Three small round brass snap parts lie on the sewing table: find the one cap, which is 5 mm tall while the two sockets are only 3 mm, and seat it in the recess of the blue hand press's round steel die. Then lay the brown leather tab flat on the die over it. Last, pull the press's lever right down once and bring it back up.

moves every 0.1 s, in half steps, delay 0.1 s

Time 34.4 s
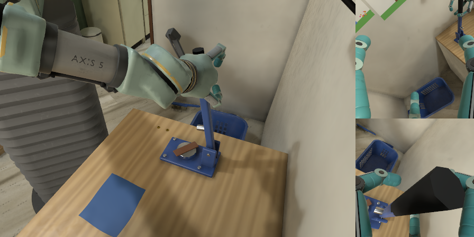C541 R520571368548544576588479457048t500468633i528516633m472516633e430514307 L468512477578533447442506419142t500582647i571459647m429459647e404520570

R478480470t500484513i513507511
R470472460i507504505
R458466446
R446456434
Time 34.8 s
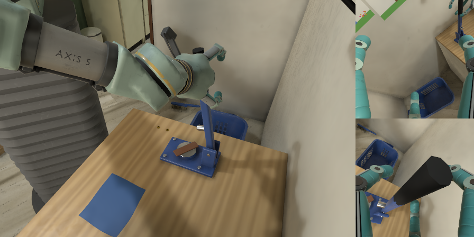C541 R517569363548544576588479457080t500453647i542524647m458524646e428510307 L469512477578533447442506419142t500582647i571459647m429459647e404520570

R426454436
R410456444e426442496
R396464462
R390470476
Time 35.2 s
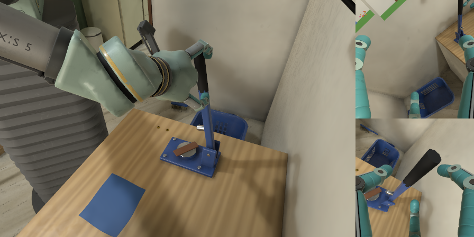C541 R508563354548544576588479457081t500452647i542524647m458524646e419501306 L468512477578533447442506419142t500582647i571459647m429459647e404520570

R398478488
R410482492
R430486496
R448490498
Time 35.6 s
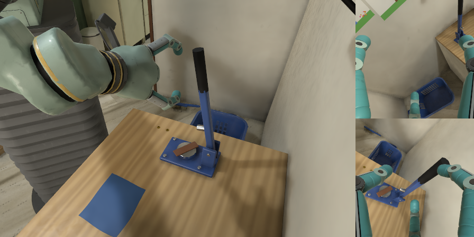C541 R493560351548544576588479457081t500452647i542524647m458524646e406493306 L468512477578533447442506419142t500582647i571459647m429459647e404520570

R468494498
R482496500
hold
hold
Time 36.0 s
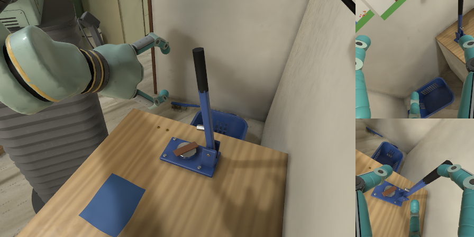C541 R487559350548544576588479457081t500452647i542524647m458524646e401491307 L469512477578533447442506419142t500582647i571459647m429459647e404520570

hold
hold
hold
hold
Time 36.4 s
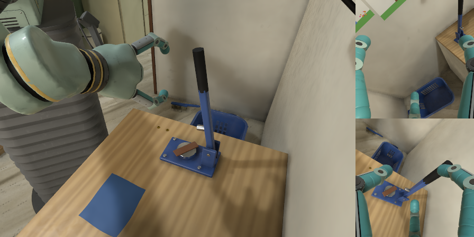C541 R486559350548544576588479457081t500452647i542524647m458524646e401491307 L468512477578533447442506419142t500582647i571459647m429459647e404520570

hold
hold
hold
hold
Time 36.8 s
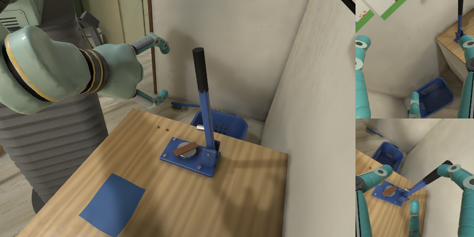C541 R486559350548544576588479457081t500452647i542524647m458524646e401491307 L468512477578533447442506419142t500582647i571459647m429459647e404520570

done
